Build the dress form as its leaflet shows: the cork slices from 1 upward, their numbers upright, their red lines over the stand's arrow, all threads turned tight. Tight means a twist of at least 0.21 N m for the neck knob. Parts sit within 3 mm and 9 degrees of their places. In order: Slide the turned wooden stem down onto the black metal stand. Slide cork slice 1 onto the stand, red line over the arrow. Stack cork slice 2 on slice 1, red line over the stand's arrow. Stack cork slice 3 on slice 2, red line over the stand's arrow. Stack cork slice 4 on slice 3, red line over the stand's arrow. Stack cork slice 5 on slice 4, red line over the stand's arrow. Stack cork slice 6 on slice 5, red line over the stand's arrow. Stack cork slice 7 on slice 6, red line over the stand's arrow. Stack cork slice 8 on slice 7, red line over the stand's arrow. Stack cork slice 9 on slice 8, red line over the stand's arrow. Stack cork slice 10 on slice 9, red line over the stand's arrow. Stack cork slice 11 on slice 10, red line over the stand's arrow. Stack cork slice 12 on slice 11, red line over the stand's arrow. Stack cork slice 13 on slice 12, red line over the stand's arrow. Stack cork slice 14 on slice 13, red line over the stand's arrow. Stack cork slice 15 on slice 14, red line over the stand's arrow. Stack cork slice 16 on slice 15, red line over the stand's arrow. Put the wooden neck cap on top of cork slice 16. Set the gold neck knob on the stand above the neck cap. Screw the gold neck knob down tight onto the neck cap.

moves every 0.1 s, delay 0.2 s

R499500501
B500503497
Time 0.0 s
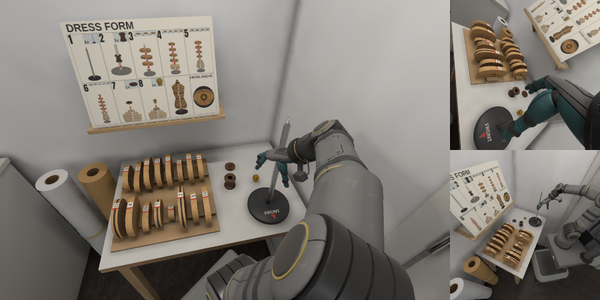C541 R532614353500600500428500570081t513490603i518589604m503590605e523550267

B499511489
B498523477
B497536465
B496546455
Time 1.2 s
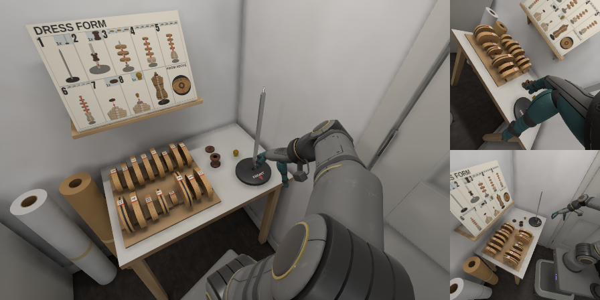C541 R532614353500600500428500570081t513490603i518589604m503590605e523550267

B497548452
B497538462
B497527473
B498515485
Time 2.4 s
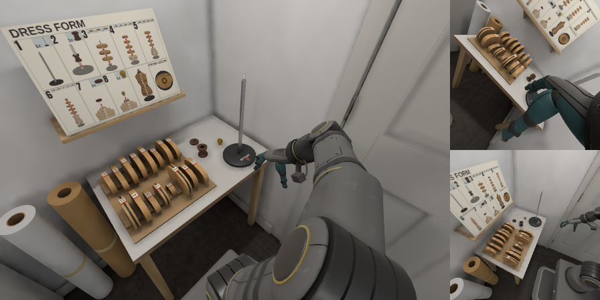C541 R526617352499600500429500570076t513495604i518583606m503584605e523551265

R457525538495513516500t500505501i500499500m500499500
R460525543494514517500t500501500i500501500m500499500
R463522545495514516500t500503500i500499500m500499500e439495574
R465521545497514516500t501517499i500488500m500493500e429506574
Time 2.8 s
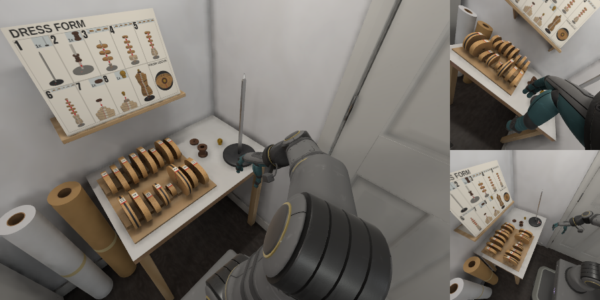C541 R512625362482598495439493579064t513502605i518578606m503578605e518548279

R466522546497514516500t502531496i499479499m500489499
R465525549496515518500t500498500i500500499m500498500
R464527552496516519500i500507500
R467529555495517520500
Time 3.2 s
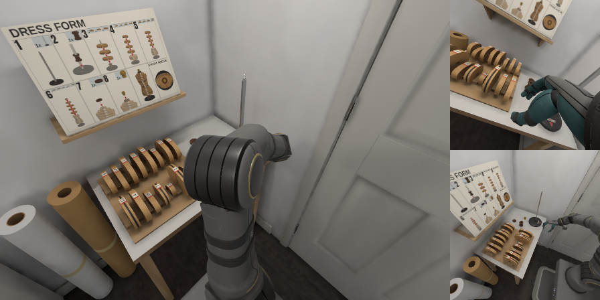C541 R499633378462592493456488589032t514522604i517564605m503570605e495552304

R473529557495518521500
R481530559495518522500
R489531561495518522500
R497532563495518521500
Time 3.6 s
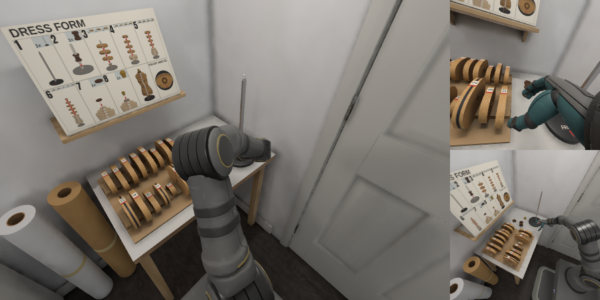C541 R487643398439579497479487597055t513506605i518573606m503573605e489565322

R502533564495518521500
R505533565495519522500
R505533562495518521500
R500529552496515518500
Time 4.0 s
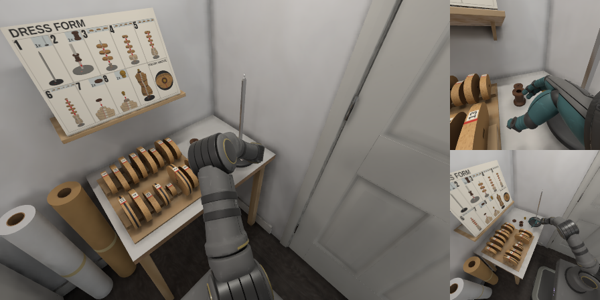C541 R486654421421561507503493600055t513505605i518573606m503573605e494583337

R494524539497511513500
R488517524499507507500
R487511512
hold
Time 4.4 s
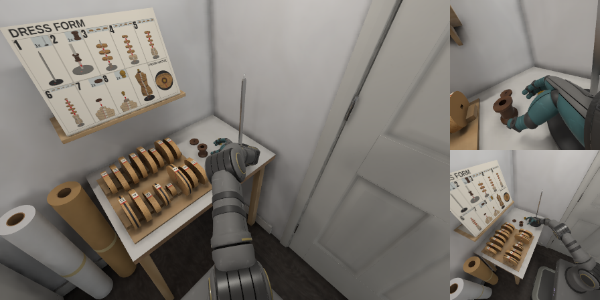C541 R485663437413546516518500598055t513505605i518573606m503573605e499599343

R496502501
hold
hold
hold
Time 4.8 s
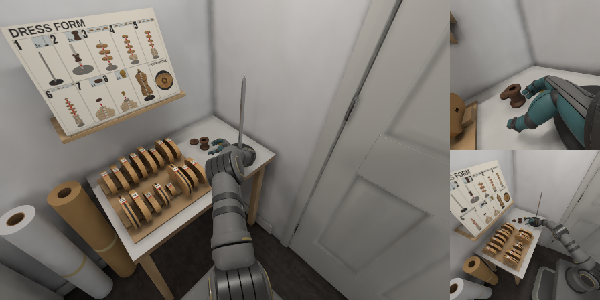C541 R482665438413546517519500598055t513505605i518573606m503573605e499601344

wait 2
R494489502e492494497
R491481505
R502484519
R519497532
R521509534
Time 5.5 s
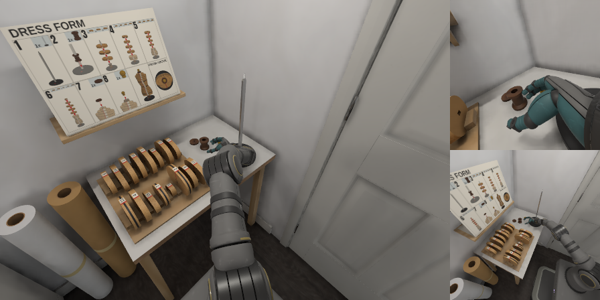C541 R481661439413546517519500598055t513505605i518573606m503573605e497600343

R510512526
R498510515
R495510509500501501500
R495507503
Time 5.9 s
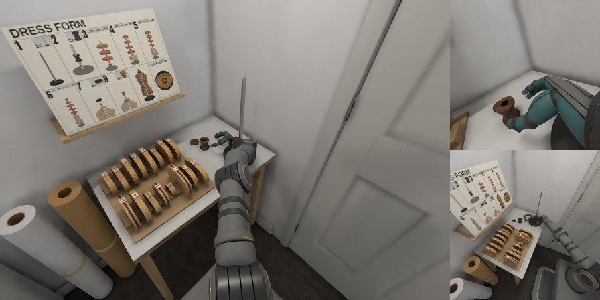C541 R485663451414547519521499598055t513505605i518573606m503573605e506615346

hold
hold
hold
hold
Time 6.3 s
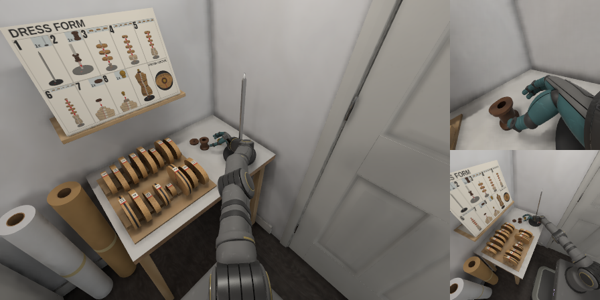C541 R484665452413546519521500598055t513505605i518573606m503573605e507618345

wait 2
R499499500499500499500
R497499500499502498500
R494499499498504495500
R491500498498507493500t500501500i500499500m500497500
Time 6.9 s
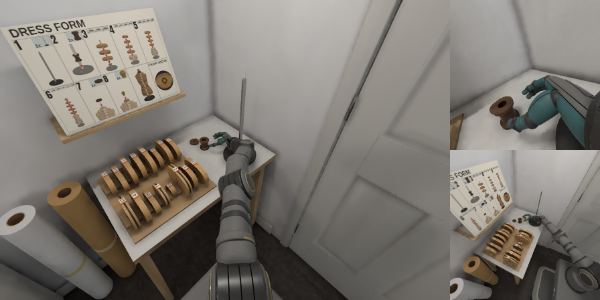C541 R484665451414547518521500598055t513505605i518573606m503573605e506617345

R488500498497509490500t500503500i500496500m500495500
R485501498496510488500m500495500
R484503500496509490500t500503500i500496500m500496500
R483506502497506493500t500503500i500496500
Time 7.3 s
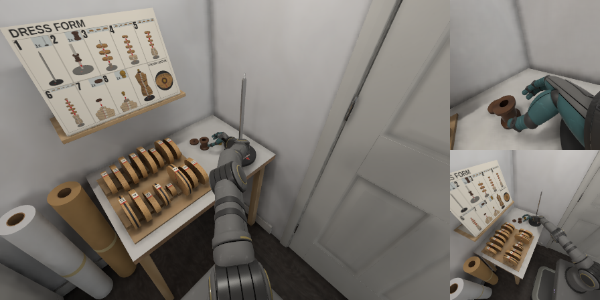C541 R481665451420555524530500596051t513507605i517571606m503570605e497607344

R485510504499503496500t500503500
R485511505t500499500i500500499
R489509504t500504499i500497499m500498499
R492506503t500501500i500497500m500498500
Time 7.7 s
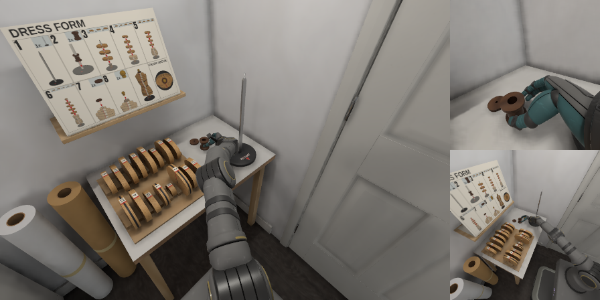C541 R475668452427562528536500593044t513510605i517567605m503567605e492608343

Rt500505500i500496500m500495500
Rt499505500i500496500
Ri500495500m500495500
Rt500505500m500495500
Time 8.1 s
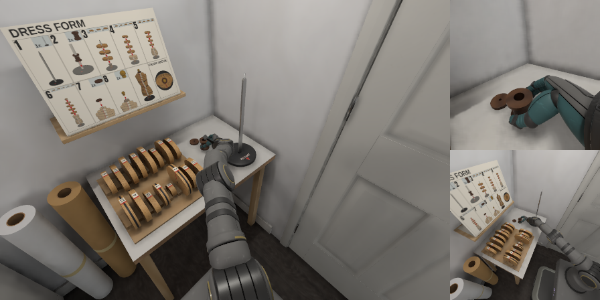C541 R472670453427563528536500593038t513513605i517563605m504563605e492611344

R500500500t500504500i500496500m500495500
Rt500499500i500498500m500499500
Rt500506499i500497499m500499499
Rt501513497i500494498m500497498
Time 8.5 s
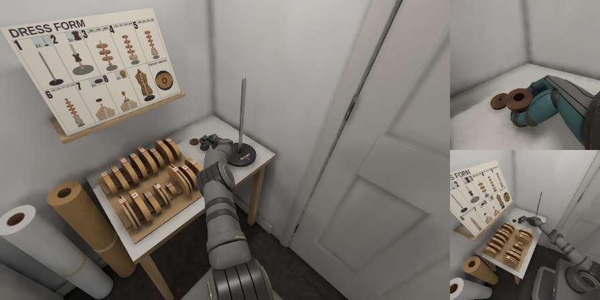C541 R473670453427562528536500593030t513516605i517559605m503559605e492611344

Rt501518496i500491498m500495498
R500499500t501516496
R500494500t501516496i500490498m500494499
R500488500
R501474499
R503461498500501500500e490471495
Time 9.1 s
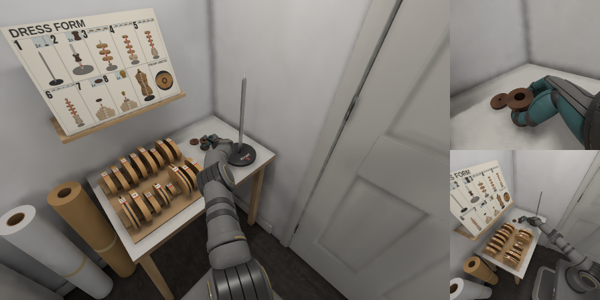C541 R473669453427562528536500593028t513519604i518558605m503559605e492609343

R504443496
R506432495501502501500
R507425494
R508424494501502501500
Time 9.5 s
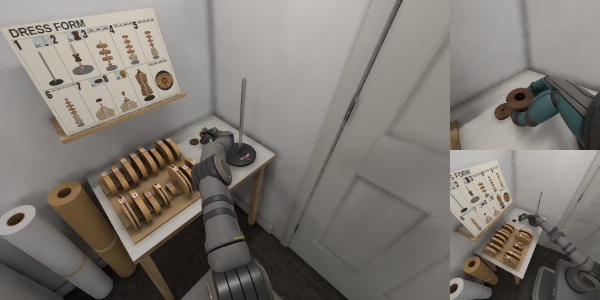C541 R474654452427562529537500593028t513519604i518558605m503559605e489596341

R508424494501501500500
R508424494502501501500e498468484
R508424494502502501500e499473484
R510425493501503501500e500477485
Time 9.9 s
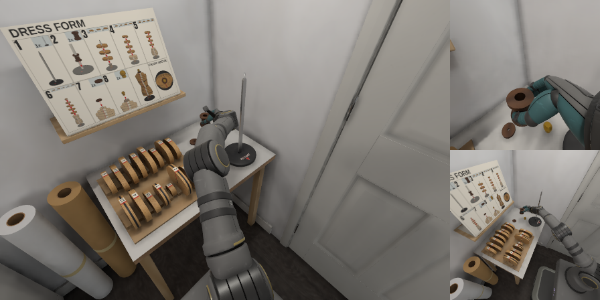C541 R476626450427561532539499592028t513519604i518558605m503559605e488581335

R514427492501505501500e503478486
R520430491500507501500e503480485
R526433489500510502500e503480486
R533437487500513502500e504482486
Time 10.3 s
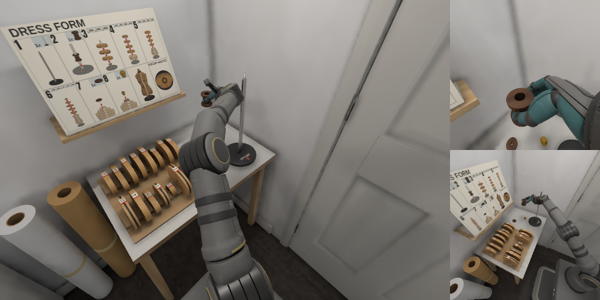C541 R481599448428559536544498590028t513519604i518558605m503559605e489573329

R540440485499516503500e504484486
R544442484499519503500
R547445484498520502500
R548450487498519501500
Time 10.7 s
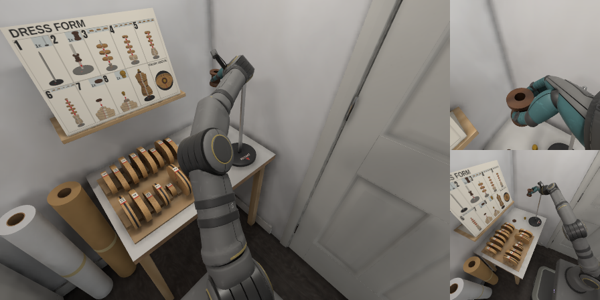C541 R496574443435557550561501579028t513519604i518558605m503559605e490567324

R548468496497512497500
R543487505496504494500
R530501508
hold
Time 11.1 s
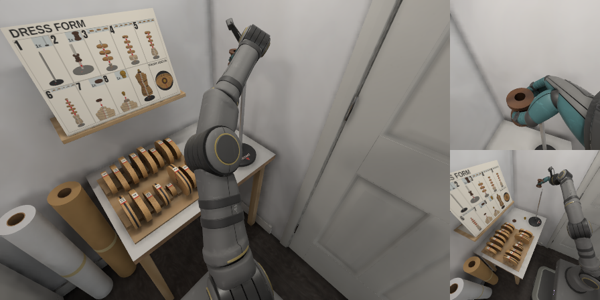C541 R512561440445560558573502568028t513519604i518558605m503559605e499568328

R502500501500499499500
hold
hold
hold
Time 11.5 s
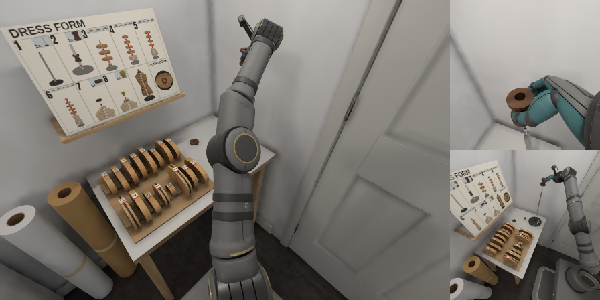C541 R517561442446563556573501569028t513519604i518558605m503559605e503570330

hold
R499501499
R499504498
R498508495499500499500
R497512493
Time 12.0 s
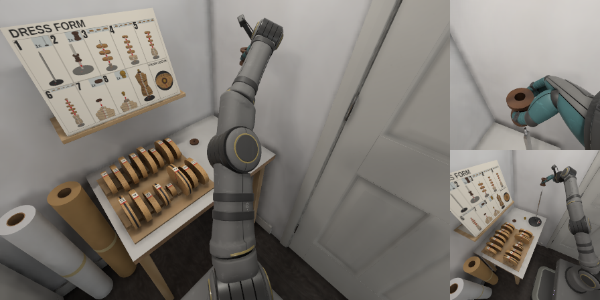C541 R517562442446563556573500569028t513519604i518558605m503559605e502570329

R496515493499500499500
R497517493499500499500
R498518496
R499519498
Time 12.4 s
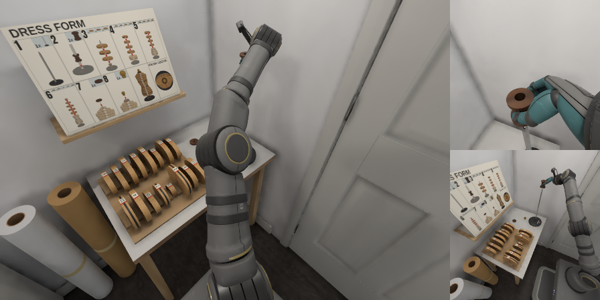C541 R516566440447564556573500569028t513519604i518558605m503559605e496566325

R499519500
R500518500t502515497i499490498m501493498e492501499
R500518500
R500520500
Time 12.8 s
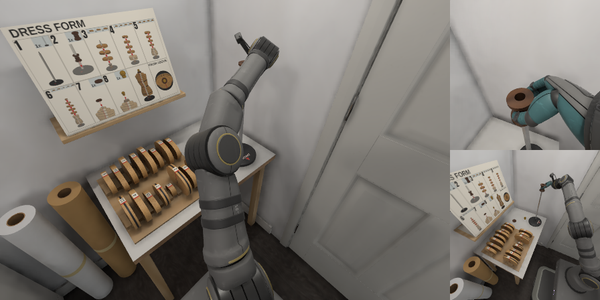C541 R516573439447564555573500569028t513519604i518558605m503559605e493565323

R499525500
R499532500
R500540500
R500547500
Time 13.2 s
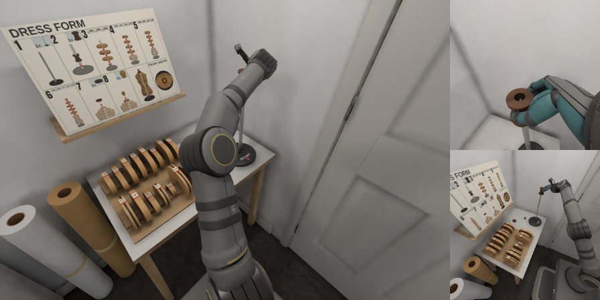C541 R516581439447564555573500569028t513518604i518558605m504559605e490565323

R500552500
R500554500e498505504
R500555500e499507507
R500555500e500509509
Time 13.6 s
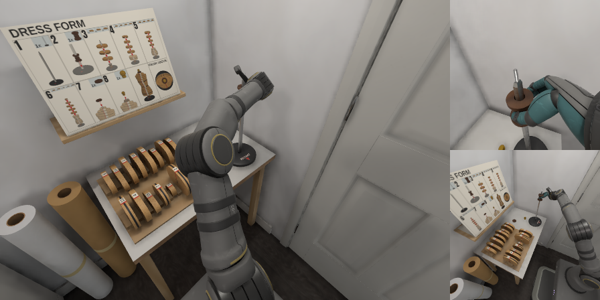C541 R516599439447564555573500569028t513518604i518558605m504559605e490566323

R500555500e501510511
R500555500e500514513
R500555500
R500555500
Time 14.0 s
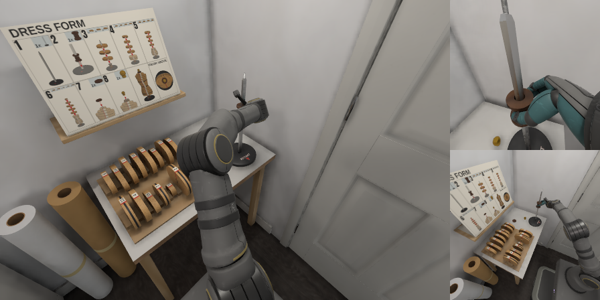C541 R516619439447564555573500569028t513518604i518558605m504559605e490569327

R500555500
R499555500
R500555500
R500554500
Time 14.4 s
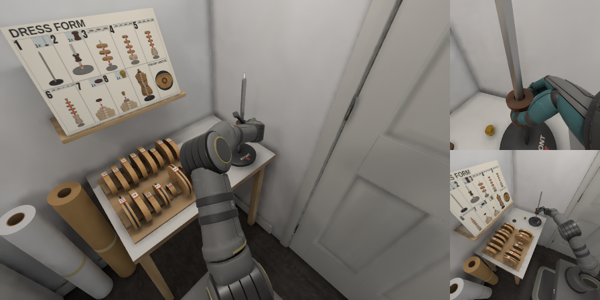C541 R516639439447565555573501569028t513518604i518558605m504559605e488578333

R500549500
R500542499
R500530499
R500519500
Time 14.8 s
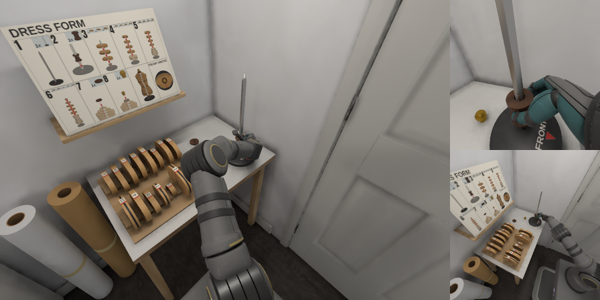C541 R516658439447565555573500569028t513518604i518558605m504559605e486590338

R500509500
hold
R499500500
hold
